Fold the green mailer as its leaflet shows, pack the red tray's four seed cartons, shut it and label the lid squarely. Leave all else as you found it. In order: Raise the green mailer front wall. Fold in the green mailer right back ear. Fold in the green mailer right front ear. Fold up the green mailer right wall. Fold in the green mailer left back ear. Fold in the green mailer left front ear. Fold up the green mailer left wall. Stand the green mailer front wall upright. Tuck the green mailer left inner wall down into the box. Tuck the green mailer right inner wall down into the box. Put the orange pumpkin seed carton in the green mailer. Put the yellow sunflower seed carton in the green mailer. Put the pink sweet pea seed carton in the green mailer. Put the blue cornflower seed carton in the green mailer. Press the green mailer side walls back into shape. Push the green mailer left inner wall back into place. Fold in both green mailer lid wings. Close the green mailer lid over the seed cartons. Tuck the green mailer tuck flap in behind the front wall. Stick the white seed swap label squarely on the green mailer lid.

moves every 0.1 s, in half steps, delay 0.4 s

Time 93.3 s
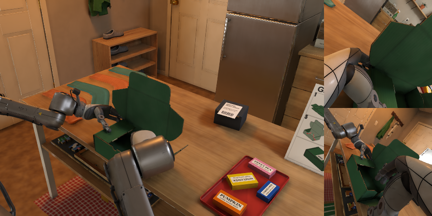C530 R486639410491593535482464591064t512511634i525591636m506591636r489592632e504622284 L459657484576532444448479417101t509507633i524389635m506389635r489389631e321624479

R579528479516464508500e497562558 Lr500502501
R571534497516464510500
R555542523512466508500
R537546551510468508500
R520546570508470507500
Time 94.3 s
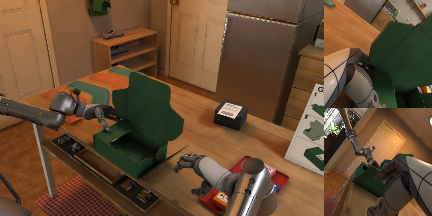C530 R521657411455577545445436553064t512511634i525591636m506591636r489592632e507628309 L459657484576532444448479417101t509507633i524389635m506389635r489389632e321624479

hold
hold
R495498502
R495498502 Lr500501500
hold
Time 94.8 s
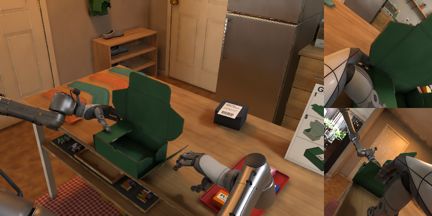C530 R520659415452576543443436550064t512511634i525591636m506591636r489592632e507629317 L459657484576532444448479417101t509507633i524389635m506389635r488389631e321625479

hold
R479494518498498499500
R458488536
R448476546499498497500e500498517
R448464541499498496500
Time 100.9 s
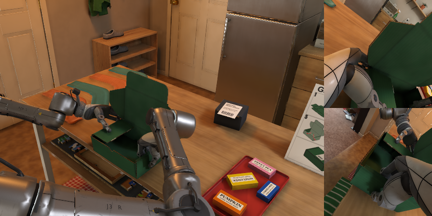C530 R491669442500600500424500564005t517542632i525563635m506564633r489564632e510619341 L459657484577532444448479417101t509506634i524389635m506389635r488389632e321625479

Rt500528487i497483493m500494498 L459490539t501492500i500498499m500508500r500506500
Rt500529487i496482493r500495498 L436484558507500504500t502489500m500510500r500510500
Rt500529486i496482492m500493497r500494498 L422482562518500510500t502490500m500511500r500510500
Rt500530485 L424474548525500513500t502490500m500511500r500511500
Rt500530485i497481492 L436462525530500517500t501495500m500505500r500510500
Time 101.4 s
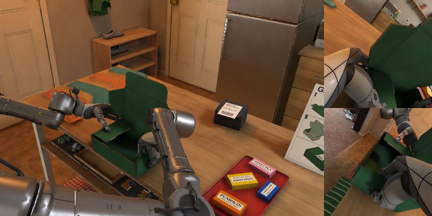C530 R491669442500600500424500564004t517542632i526562635m506563634r489563632e510618341 L457656486576532444448479417097t510505634i525391636m506392635r489390632e320624479

Rt500530485i497482492 L450454504532500517500t501495500m500505500r500504500
Rt500530485 L460448486532500517500t500493500i500501500m500502500r500497500
Rt500530485 L469446474531502519500t501478498i499509502m500506500e483422511
Rt500530485 L473446467533502520500t500500499i500497499m500502500r500503500e492418512
Rt500530485 L482450460533500520500t499506500i500497498r500504500
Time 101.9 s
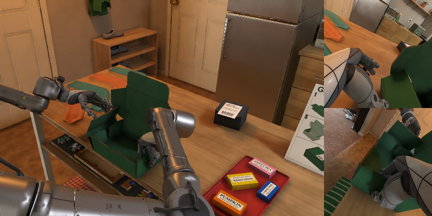C530 R491669442500600500424500564004t517542633i524562635m507562634r489562632e510618341 L439650499572550452451489414076t512491634i525392636m506406635r489406632e306607483

Rt499530485 L493454453531500519500i501497497
Rt499530485 L508460439531502519500i501502498r500502500
Rt499530485m499493497 L527470422531502519500t500501500
Rt499530485 L542478409531500519500i500504499
Rt499530485 L551482401531500519500i500507500e622510527
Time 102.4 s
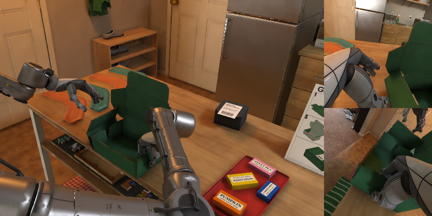C530 R491669442500600500423500564004t517542633i524562635m507562634r489562632e510619341 L431638492562573472452507413067t513487634i524398638m506410635r489407632e300588485

Rt499529485 L557484397531500519500t500499500i500505500e644506524
Rt499529485 L559488398531500519500t501485499i499506501m500504500e665508512
Rt498529485 L562500399530500519500t500500501i500500499m500499500e674514499
Rt498529486 L566514402528502518500t499503500i500503499m500499500
Rt498529486 L570528408524500517500
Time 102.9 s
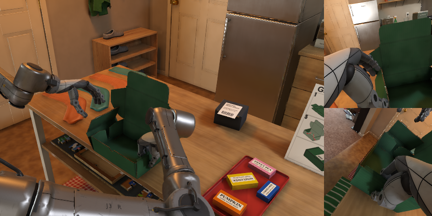C530 R491669442500600500423500564004t517542633i524562635m506562634r489562632e510618341 L439632472549587495449524417065t512489634i525404636m506410635r489409632e318586490

Rt498529486 L572538415519500513500i500502500e652534451
Rt498529486 L570542419518500510500e636530443
Rt497529486 L568544420518500510500e626526436
Rt497529486m500493496 L567542424516500510500e613526429
Rt497529486 L565542429514500509500e597526428
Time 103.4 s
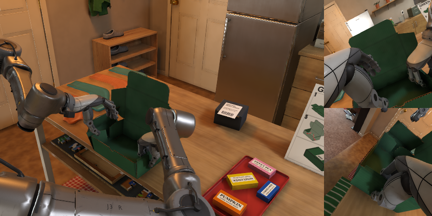C530 R491669442500600500423500564004t517542632i524562635m506562634r489562632e510619341 L456635449535592517445535424063t512488634i525409635m506409635r489409632e361591488

Rt497529486 L554542440511502506500e576526433
Rt497529486 L543540454506502502500e549526449
Rt496529486 L527530471e528520467
Rt496529486 L510514489
Rt496529486
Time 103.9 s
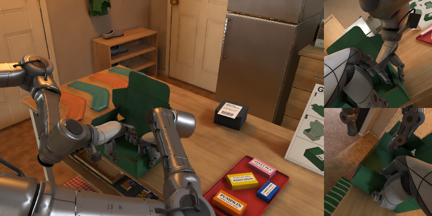C530 R491669442500600500423500564003t517542632i524562635m506562633r489562632e510618341 L473647430527591530442541429063t512489634i525409635m506409635r489409632e393598470

Rt496529486
Rt496529486
Rt496529486
Rt495529486
Rt495529486 L495498502
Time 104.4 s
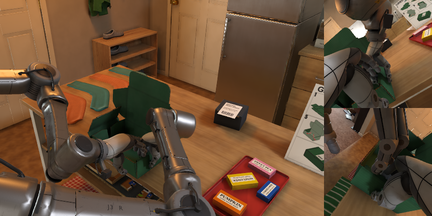C530 R491669442500600500424500564003t517542632i524562635m506562633r489562632e510618341 L479653425527591532441541430063t512489634i525409635m506409635r489409632e400602462

Rt495529486
Rt495529486
Rt495529486
Rt494529486
Rt494526488i498484493 L496500501
Rt492519491i499487495m500496498r500496498 L494512500500504500500
Rt492515494i500490497m500497499r500497499 L494526498500506500500
Rt493513495i500492497m500498499 L494528498
Rt493511496i499494498r500498499 L497520497501502498500
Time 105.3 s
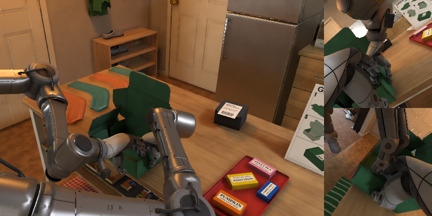C530 R491669442500600500424500564003t517542632i524562635m506562633r489562632e510618341 L478653425527591531441541430063t512489634i525409635m506409635r489409632e400602463

Rt494510496m500499499 L496516499
Rt494509497i499495498 L496520499e498504499
Rt495509497r500499499 L497518501m501502501
Rt495509498m500499500 Lm501504502
Rt495509497r500499500 Lm501505502
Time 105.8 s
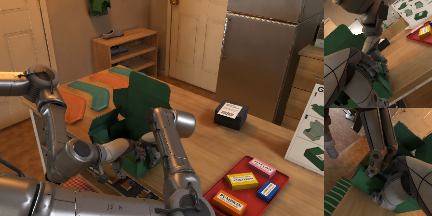C530 R491669442500600500424500565005t517541633i525562635m507562633r489562632e510618341 L478658425528591531439542432064t512489634i525409635m506409635r489409632e399605463

Rt495508497 Lm501506503
Rt495511496i499494498r500499500
Rt497522491i498488496m499495498r500497499 Lm501507503
Rt499531485i497482493m499492496r500495498
Rt499531485 Lm500507502
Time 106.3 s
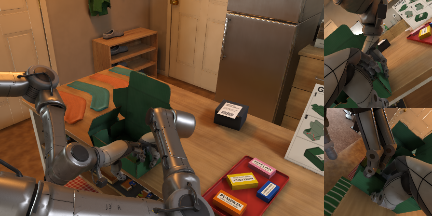C530 R491669442500600500424500565006t517541633i525562635m507563634r489562631e510618341 L477659425530590533440544433065t512489634i525409635m506406634r489409632e399605462

Rt498531485i497482492 Lm500507502
Rt498530485 Lm500508502
Rt498530485 Lm501508502
Rt498530485
Rt498530485 Lm501509501
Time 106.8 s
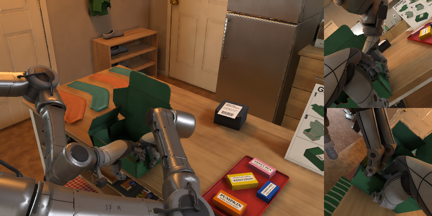C530 R491669442500600500424500565004t517542633i525562635m506562633r489562631e510618341 L477658425530589533441545433065t512489634i525409635m507407635r489409632e399605462

Rt497527487i498483493m500493497
Rt495521491i499487495m500495498r500497499
Rt494517493i499489496m500496498r500498499 L499518502494502506500
Rt493514495i499491497m500497499 Lm501509501
Rt493512495i499493497m500498499 Lm501510501
Rt494511496i499494498r500499500
Rt494510496
Rt494509497m500499499 Lm500511500
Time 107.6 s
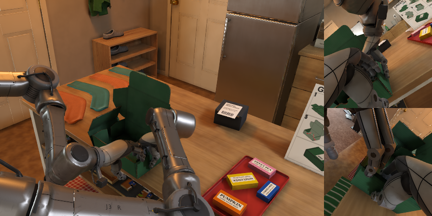C530 R491669442500600500424500564004t517541633i525562635m506562633r489562631e510618341 L478658425530589533440545433064t512489634i525409635m506408636r489409632e399605462

Rt495509497
Rt495509497i499495498 L499514504
Rt495509497m500499500 L494484504
Rt495509497 L485448507494504504500m500511500e486464527
Rt495508498 L466426526495514502500m500506500
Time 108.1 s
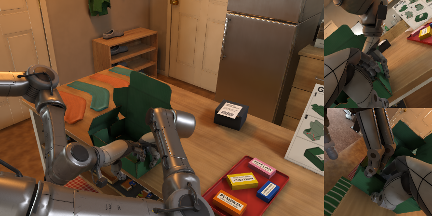C530 R491669442500600500424500565005t517540633i525562635m506562633r489562632e510618341 L478658425530589533440545434064t512489634i525409635m507408636r489409632e399605462

Rt495508498 L445426549497524501500m500494500
Rt495508497 L432436568497532501500m500491500e385426594
Rt495508497 L430442575498536499500e366420587
Rt495508497 L430446575500538500500e347426576
Rt495508497 L428452575500538500500e335428562
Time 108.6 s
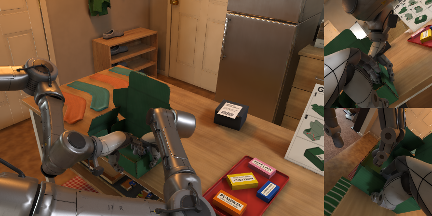C530 R491669442500600500423500564006t517541633i525562635m506563634r489562632e510619341 L475650427530591530436542435059t512489634i525409635m507419635r489409632e395599468

Rt495508497 L428460575499538497500
Rt495508497 L430470573499538497500
Rt495508498 L432480574499538496500
Rt495508498 L433488572498538495500e344476493
Rt495508498 L435494571498538493500
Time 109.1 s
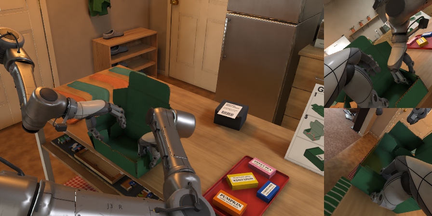C530 R491669442500600500424500565006t517540633i525562635m506563634r489562632e510618341 L458635446537591519419542458063t512489634i525409635m507410636r489409632e360579489

R499500497t495508497 L435496571500538494500
Rt495509497 L435500571499538496500
Rt495509497 L438502570499538496500
Rt495509497 L444508570498538495500
Rt495508497 L452514566498538495500
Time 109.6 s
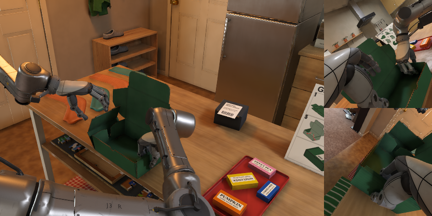C530 R491668442500600500424500565006t517540634i525562635m506563634r489562632e510618341 L441630464545589505412545488063t512489634i525409635m507410636r489409632e318571490

Rt495508497 L462522561498536493500
Rt495509497m500498499 L470528557498536493500
Rt495509497 L479534554496538494500
Rt495509497 L487538550498538495500
Rt495509497 L500540542502534501500
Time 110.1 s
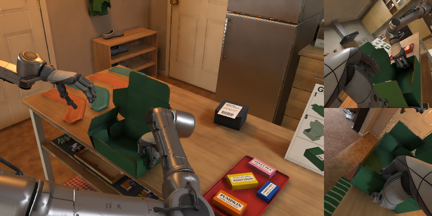C530 R491669442500600500424500565006t517540633i525562635m506563634r489562632e510618341 L426631481548587489415549518063t512489634i525409635m507410636r489409632e298582484

Rt495509497 L512538532507532511500
Rt495509497 L526530515514526520500
Rt495509497 L535524502519520525500
Rt495509497 L538520494522516529500
Rt495509497 L538518494522514527500
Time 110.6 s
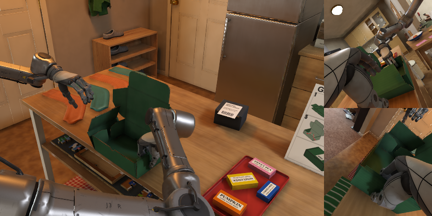C530 R491669442500600500424500564006t517540633i525562635m506562633r489562632e510618341 L421639494547584473427554541063t512489634i525409635m507410636r489409632e307593486

Rt495509497 L525508496515508518500
Rt495509497 L510500497
Rt495508497
Rt495508497
Rt495509497
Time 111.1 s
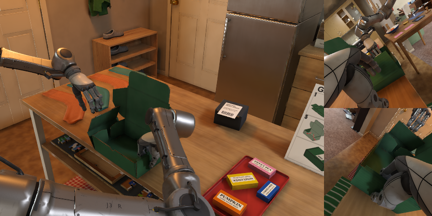C530 R491669442500600500424500564006t517540633i525562635m506562633r489562632e510618341 L429648497522595479429530564063t512489634i525409635m507410635r489409632e327588491

Rt495509497
Rt495509498 L499498496
Rt495508498 L502498494
Rt495508497
Rt495509497
Rt495509497i499495499
Rt495508497
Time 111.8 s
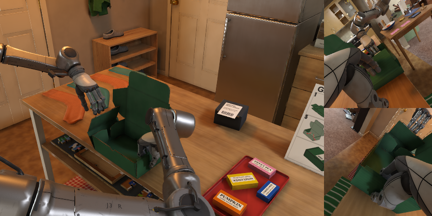C530 R491669442500600500424500564005t517541633i525562635m506562633r489562632e510618341 L430648496519596481429526565063t512489634i525409635m507410635r489409632e329586491

Rt495508497 L504502489501500498500
Rt495508497 L519512469498498493500
Rt495509497 L535516453492496487500
Rt495509497 L542508453484498480500
Rt495509497 L542504457479500476500
Rt495509497 L544504458478500473500
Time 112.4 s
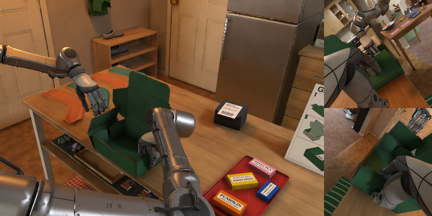C530 R491669442500600500424500564006t517541633i525562636m506562633r489562632e510618341 L431649495520596481429527565063t512489634i525409635m507410635r489409632e330587491

Rt495509497 L545510456482498479500
Rt495509497 L545520456
Rt495509497 L539528461503500503500
Rt495509497 L529538472514500515500m500499500
Rt495509497 L516536484519500519500
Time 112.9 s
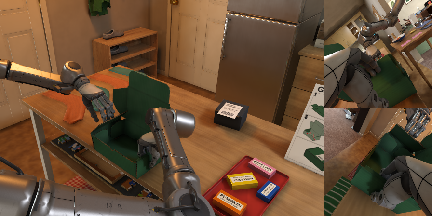C530 R491669442500600500424500564006t517541633i525562636m506562633r489562632e510618341 L443651483537586467436550558063t512489634i525409635m507410635r489409632e332600489

Rt495509497 L504520493m499499500
Rt495509497i499494498 L499504497505500504500
Rt495509497
Rt495509497
Rt495509497 L501500496502500501500t500497500i500503500m501500500r500502500
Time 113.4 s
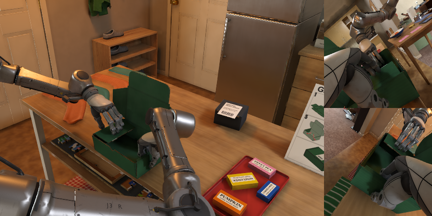C530 R491669442500600500424500564005t517541633i525562636m506562633r489562632e510618341 L451659476531591473432541561063t512489634i525409635m507409635r489409632e340602488

Rt495509497 L503502492505500504500t501495500i500505500r500505500
Rt495509497 L504504489509500510500t501495500i500505500
Rt495509497 L505508491514500515500t501496500i500499500r500505500
Rt495509497 L504514493515500518500t500501500i500500501
Rt495509497 L501516496515500518500t500493500i500504500m499502500
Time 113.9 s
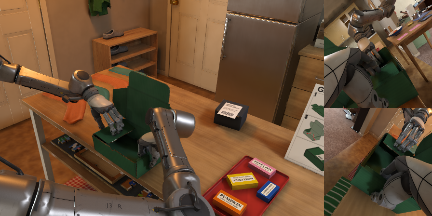C530 R491669442500600500424500564005t517541633i525562636m506562633r489562632e510618341 L451660476530592474432540561062t512488634i525410635m506408635r489410632e340601489

Rt495509497 L499516497514500515500t500494500i500506500
Rt495509497 L498514499513500513500t500493500m500502500r500502499
Rt495509497 L497512501511500512500t500494499i500505500m500503500
Rt495509497 L497512503509500510500t500494499i500505500m500503500
Rt495509497 L497510503507500509500t500495500i500505500m500504500
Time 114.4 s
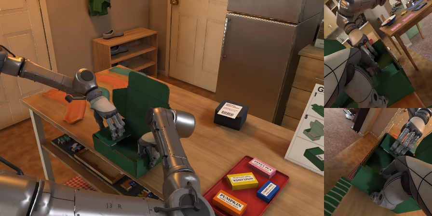C530 R491669442500600500424500564005t517541633i525562636m506562633r489562632e510618341 L451663475517597485427523565056t513483634i525413635m507409635r489415632e346594490

Rt495509497 L497508503507500509500t499496500i500505500
Rt495509497 L497506503508500507500t499497500i500505500m500503500
Rt495509497 L495506502506500506500t500496499i499505499m500503499
Rt495509497 L494506504506500506500t500496499i499505499m500504499
Rt495509497 L494504506506500506500t500496500m500503500
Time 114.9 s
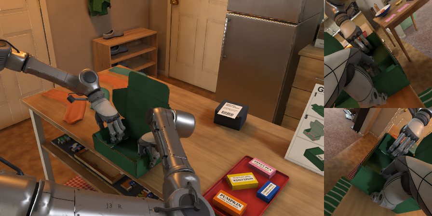C530 R491669442500600500424500564005t517541633i525562636m506562633r489562632e510618341 L450667476508599493426510566044t514476634i525418635m506413635r489417631e350589490

Rt495509497 L494504506t500498500
Rt495509497 L495500502503500503500t499498500i500504500m500501500
Rt495509497 L497500501t500498500i500505500m500502500
Rt495509497 Lt500497500i500505500m500502500r500501500
Rt495509497 Lt500495499i500506499m500503500
